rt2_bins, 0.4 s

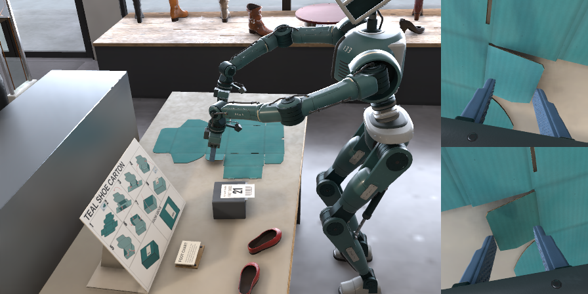R 635 -160 45, 19 10 -98, 1 99 10, 51. L 640 173 34, 20 -9 -98, 1 100 -9, 52. Base. Camera 394 1808 1060, 11 -85 -52, -99 -9 -7

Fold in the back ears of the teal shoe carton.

0 128 115 119 128 128 128 139 128 129 137 128 128 128 138 128 128 128
